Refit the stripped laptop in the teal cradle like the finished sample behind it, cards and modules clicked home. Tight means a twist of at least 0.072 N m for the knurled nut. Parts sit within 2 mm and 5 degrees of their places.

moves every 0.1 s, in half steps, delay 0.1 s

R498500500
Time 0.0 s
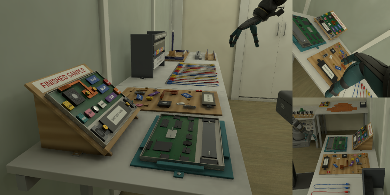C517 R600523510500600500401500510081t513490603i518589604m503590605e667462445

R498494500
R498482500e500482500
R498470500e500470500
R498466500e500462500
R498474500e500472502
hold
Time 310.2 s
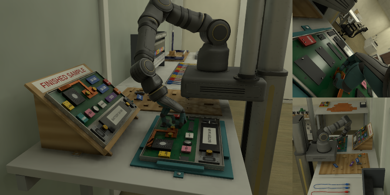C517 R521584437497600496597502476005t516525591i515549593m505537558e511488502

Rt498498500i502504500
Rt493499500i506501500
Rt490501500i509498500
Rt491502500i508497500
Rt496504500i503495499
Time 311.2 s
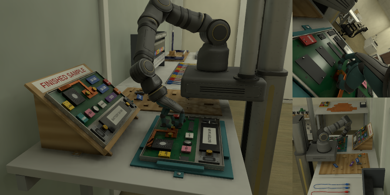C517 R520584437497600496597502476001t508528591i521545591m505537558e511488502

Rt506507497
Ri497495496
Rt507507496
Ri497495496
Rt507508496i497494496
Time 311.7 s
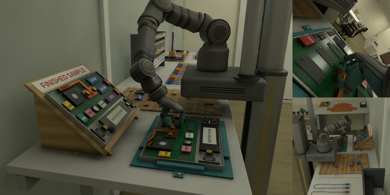C517 R520584437497600496597502476003t512526591i519547592m505537558e511488502

hold
Rt502500500i497501500
Rt501499500i499503500
Rt500497500i499505500
Rt499497500i501504500
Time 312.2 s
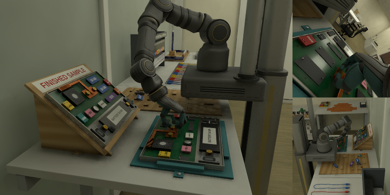C517 R521584437497600496597502476006t516525591i515550592m505537558e511488502

Rt495499500i505502500
Rt491501500i508499500
Rt489502500i508497500
Rt493503500i504496500
Rt500506499i500494498
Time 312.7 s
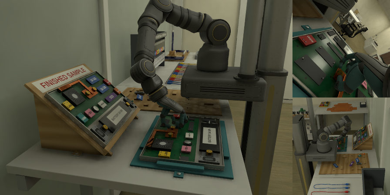C517 R521584437497600496597502476008t506524591i523551593m505537558e511488502

Rt505509498i496491497
Rt507510497i495490496
Rt507507498i496494498
Ri496495497
Rt507507497
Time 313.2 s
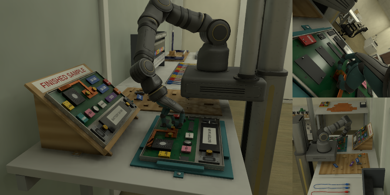C517 R520584437497600496597502476002t507527592i521545592m505537558e511488502

Rt507508496
Rt507508496i497494496
Rt507508496
hold
Rt505509496
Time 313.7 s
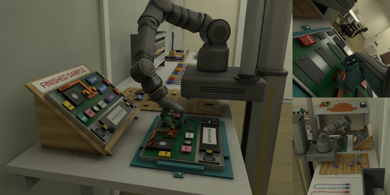C517 R521584437497600496597502476005t513526591i517548593m505537558e511488502

hold
Rt503500499i499502499
Rt502498499i498505499
Ri499505500
Rt497498500i502503500
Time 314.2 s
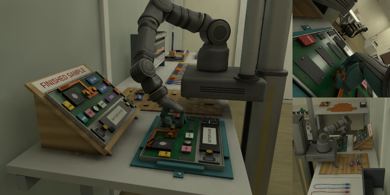C517 R521584437497600496597502476007t516524590i515551592m505537558e511488502

Rt493500500i507500500
Rt489501500i509497500
Rt492502500
Rt497504500i502495499
Rt503508499i497492498
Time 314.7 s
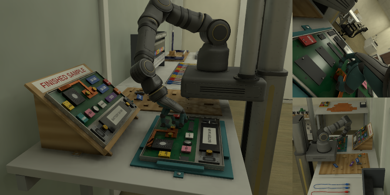C517 R521584437497600496597502476007t505525591i524550592m505537558e511488502

Rt506510498i495490497
Rt507508498
hold
Rt507507497i496495497
Rt507507496i496495496
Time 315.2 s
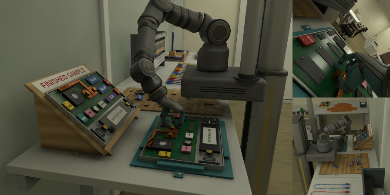C517 R520584437497600496597502476001t508527592i522545592m505537558e511488502

Rt507508496i496495496
Rt507508496
Ri497494496
Rt506509496
hold
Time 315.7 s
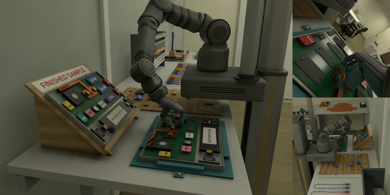C517 R521584437497600496597502476005t513526591i516548593m505537558e511488502

Rt502500500i499501500
Rt501499499i499504499
Rt501497499i499505499
Rt498498500i501504500
Rt494499500i505501500
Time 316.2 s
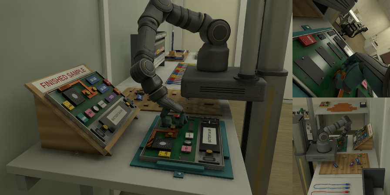C517 R521584437497600496597502476009t516524590i515553592m505537558e511488502

Rt491501500i509498500
Rt490502500i508497500
Rt494503500i504495500
Rt501506499i499493498
Rt506509498i496490497
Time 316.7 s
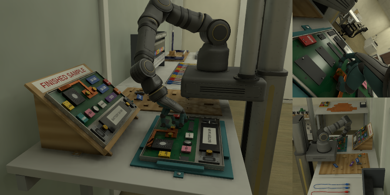C517 R521584437497600496597502476005t505525591i524549592m505537558e511488502

Rt507510497i495491496
Rt507507498
Ri496495497
Rt507507497
Rt507507497
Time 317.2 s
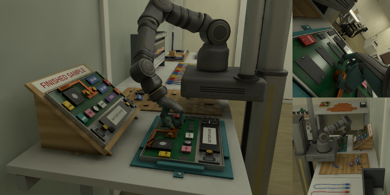C517 R520584437497600496597502476002t509527591i521545592m505537558e511488502

Ri497495496
Rt507508496
Ri497494496
Rt506509496
hold
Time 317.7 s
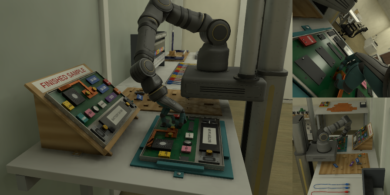C517 R521584437497600496597502476005t514526591i516548593m505537558e511488502

Rt501499499i500502499
Rt500497499i499505499
Rt499497500i500505500
Rt496498500i504503500
Rt492500500i508500500
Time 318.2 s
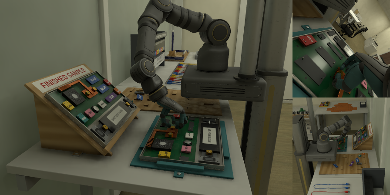C517 R521584437497600496597502476009t516523590i515553592m505537558e511488502

Rt489502500i509497500
Rt492503500i505496500
Rt498505500i501494499
Rt504508498i496491497
Rt507510497i495490496
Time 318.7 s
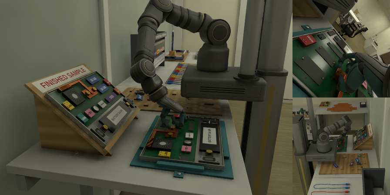C517 R521584437497600496597502476004t505526591i524548592m505537558e511488502

Rt507508498
Rt507507498
Ri496495497
Rt507507497
Rt507507497
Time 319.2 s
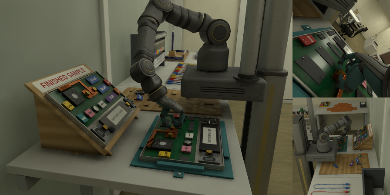C517 R520584437497600496597502476001t509527591i521545592m505537558e511488502

Rt507508496i496495496
Rt507508496
Rt507509496
hold
R500502502t501499500i499501500
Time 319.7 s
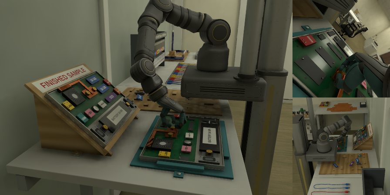C517 R521584437497600496597502476004t515526591i515549593m505537558e511488502

Rt501498500i499504500
Rt500497500i499505500
Rt498498500i502504500
Rt493499500i506501500
Rt490501500i509498500
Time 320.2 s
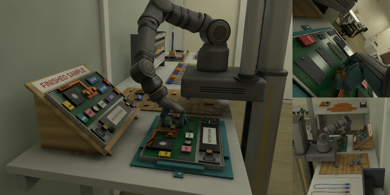C517 R521585437497600496597502476009t515523591i516553593m505537558e511488502

Rt491502500i508497500
Rt496504500i503495499
Rt502507499i498492498
Rt506510497i495490496
Rt507508498i495492497
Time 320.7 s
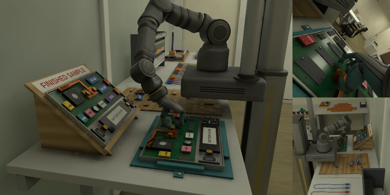C517 R520585437497600496597502476002t506527591i523546591m505537558e511488502

Rt507507498
Rt507507497i496495497
hold
Rt506508496
Rt506508496i497494496
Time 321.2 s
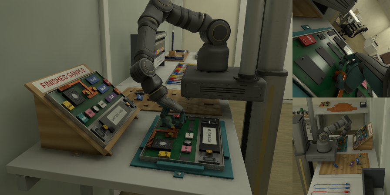C517 R521584437497600496597502476003t510526591i520547593m505537558e511488502

Rt506508496
Rt506509496
hold
Rt503500499i499500499
Rt502499499i499503499
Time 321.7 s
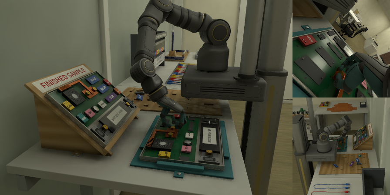C517 R521584437497600496597502476005t515525591i516549593m505537558e511488502

Rt502497499i499505499
Rt499498500i500504500
Rt495499500i504502500
Rt490501500i508499500
Rt490502500i509497500
